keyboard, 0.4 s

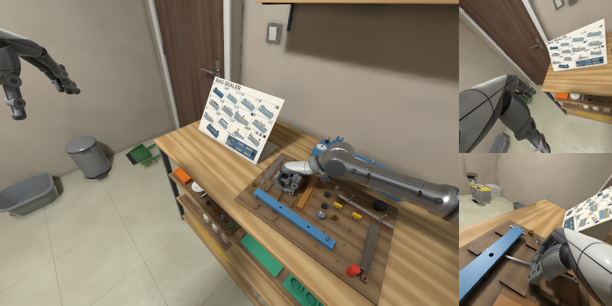R 205 552 433, -18 97 -16, -79 -4 61, 0, tips 18 43 123, 20 57 124, 7 47 73, -11 45 65. L -373 156 356, 0 100 0, -6 0 -100, 104, tips 9 10 133, 25 -112 135, 6 -113 135, -11 -113 131. Base. Camera 570, 0 65 76, 100 0 0

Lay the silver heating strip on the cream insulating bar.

R> d17 w16 l1
